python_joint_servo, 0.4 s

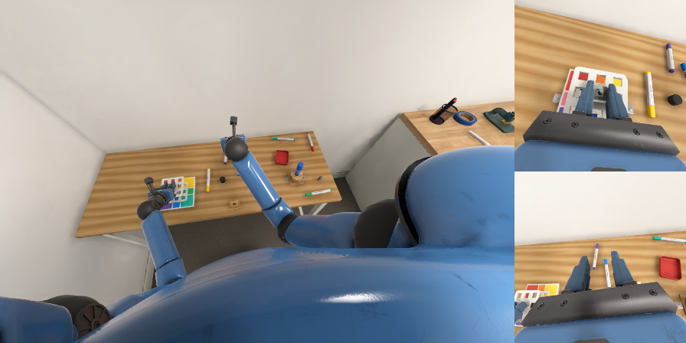R joints -25 14 110 -21 -76 -159, 623 -49 292, 78 -1 -62, -1 -100 0, 40. L joints 18 -3 96 26 -47 146, 578 297 105, 78 -10 -62, -12 -99 0, 25. Torso joints 782. Base. Camera 95 -18 872, 50 -14 -86, -27 -96 0
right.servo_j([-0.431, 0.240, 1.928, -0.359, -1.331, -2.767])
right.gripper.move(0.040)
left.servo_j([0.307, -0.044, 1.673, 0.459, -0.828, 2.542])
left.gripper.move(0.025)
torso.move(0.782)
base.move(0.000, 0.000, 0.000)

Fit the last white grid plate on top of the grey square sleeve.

right.servo_j([-0.430, 0.234, 1.933, -0.358, -1.331, -2.769])
left.servo_j([0.308, -0.045, 1.680, 0.457, -0.834, 2.546])
left.gripper.move(0.040)
